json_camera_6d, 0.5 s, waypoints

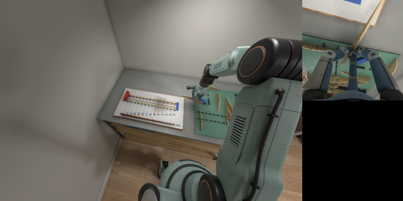R 334 -16 764, -2 58 81, 49 -70 51, 0, tips 0 -10 146, 5 5 146, -6 5 145. Base. Camera 737, 0 -54 -84
{"arm": {"position": [0.334, -0.016, 0.764], "rotation": [-0.870, -0.413, 0.271, 0.493, -0.701, 0.515], "gripper": 0.000, "thumb": [0.000, -0.010, 0.146], "index": [0.005, 0.005, 0.146], "middle": [-0.006, 0.005, 0.145]}, "base": [0.000, 0.000, 0.000]}

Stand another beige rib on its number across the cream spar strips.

{"arm": {"position": [0.195, -0.026, 0.771], "rotation": [-0.985, 0.144, -0.094, -0.171, -0.797, 0.579], "gripper": 0.004, "thumb": [0.000, 0.006, 0.137], "index": [-0.012, -0.007, 0.134], "middle": [0.010, -0.006, 0.133]}, "base": [0.000, 0.000, 0.000]}
